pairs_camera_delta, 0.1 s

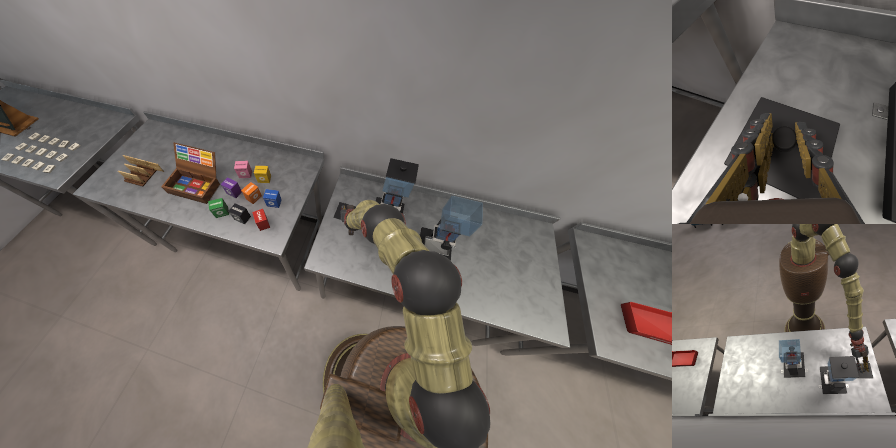R 61 -76 1323, -6 -24 97, 100 -7 4, 28. Base. Camera 1925, 0 -49 -87

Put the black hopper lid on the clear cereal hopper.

position x=+0 y=-10 z=-15 grip=-10 | base forward=+0 left=+0 turn_left=+0.0
